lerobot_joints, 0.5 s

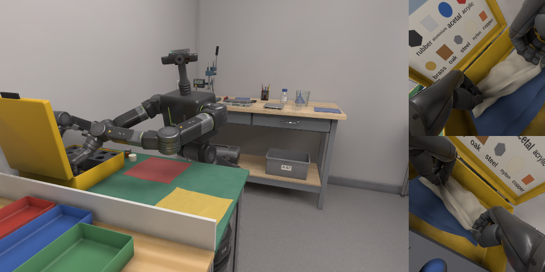R joints 72 23 -29 66 43 -91 -4, 667 -241 819, -19 -7 -98, 92 35 -20, 0, tips 16 44 122, 20 59 125, 4 58 125, -12 53 121, -28 55 109. L joints 89 2 -80 66 34 -73 70, 672 -73 817, 15 -5 -99, -99 -2 -15, 0, tips 15 -39 125, 18 -53 126, 4 -48 126, -13 -47 121, -28 -49 109. Torso joints 171. Base. Camera 1084 974 1307, -74 -61 -29, -64 77 2
{"right_j1.pos": 72.2, "right_j2.pos": 22.7, "right_j3.pos": -28.6, "right_j4.pos": 65.8, "right_j5.pos": 42.8, "right_j6.pos": -91.0, "right_j7.pos": -4.3, "right_grip.pos": 0, "right_thumb_x.pos": 15.9, "right_thumb_y.pos": 44.5, "right_thumb_z.pos": 122.0, "right_index_x.pos": 20.3, "right_index_y.pos": 59.0, "right_index_z.pos": 125.1, "right_middle_x.pos": 3.5, "right_middle_y.pos": 57.6, "right_middle_z.pos": 125.3, "right_ring_x.pos": -12.3, "right_ring_y.pos": 52.7, "right_ring_z.pos": 121.1, "right_little_x.pos": -28.0, "right_little_y.pos": 54.9, "right_little_z.pos": 109.0, "left_j1.pos": 88.8, "left_j2.pos": 1.5, "left_j3.pos": -80.0, "left_j4.pos": 66.5, "left_j5.pos": 34.2, "left_j6.pos": -72.8, "left_j7.pos": 70.4, "left_grip.pos": 0, "left_thumb_x.pos": 15.0, "left_thumb_y.pos": -39.0, "left_thumb_z.pos": 125.1, "left_index_x.pos": 18.4, "left_index_y.pos": -52.8, "left_index_z.pos": 126.2, "left_middle_x.pos": 3.9, "left_middle_y.pos": -48.4, "left_middle_z.pos": 126.1, "left_ring_x.pos": -12.7, "left_ring_y.pos": -46.9, "left_ring_z.pos": 121.2, "left_little_x.pos": -27.9, "left_little_y.pos": -49.2, "left_little_z.pos": 109.2, "t1.pos": 171.3, "forward.pos": 0.0, "left.pos": 0.0, "turn_left.pos": 0.0}

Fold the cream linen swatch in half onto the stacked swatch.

{"right_j1.pos": 72.2, "right_j2.pos": 22.7, "right_j3.pos": -28.6, "right_j4.pos": 65.8, "right_j5.pos": 42.8, "right_j6.pos": -91.1, "right_j7.pos": -4.3, "right_grip.pos": 0, "right_thumb_x.pos": 17.3, "right_thumb_y.pos": 56.7, "right_thumb_z.pos": 116.9, "right_index_x.pos": 20.4, "right_index_y.pos": 49.1, "right_index_z.pos": 122.0, "right_middle_x.pos": 4.4, "right_middle_y.pos": 52.8, "right_middle_z.pos": 122.9, "right_ring_x.pos": -12.3, "right_ring_y.pos": 53.1, "right_ring_z.pos": 121.6, "right_little_x.pos": -27.9, "right_little_y.pos": 55.3, "right_little_z.pos": 109.1, "left_j1.pos": 88.9, "left_j2.pos": 1.5, "left_j3.pos": -79.6, "left_j4.pos": 66.6, "left_j5.pos": 35.1, "left_j6.pos": -73.3, "left_j7.pos": 69.6, "left_grip.pos": 0, "left_thumb_x.pos": 17.0, "left_thumb_y.pos": -57.0, "left_thumb_z.pos": 118.1, "left_index_x.pos": 19.4, "left_index_y.pos": -40.8, "left_index_z.pos": 121.2, "left_middle_x.pos": 3.9, "left_middle_y.pos": -43.4, "left_middle_z.pos": 123.1, "left_ring_x.pos": -12.7, "left_ring_y.pos": -48.9, "left_ring_z.pos": 121.2, "left_little_x.pos": -27.9, "left_little_y.pos": -50.0, "left_little_z.pos": 109.2, "t1.pos": 171.3, "forward.pos": 0.0, "left.pos": 0.0, "turn_left.pos": 0.0}
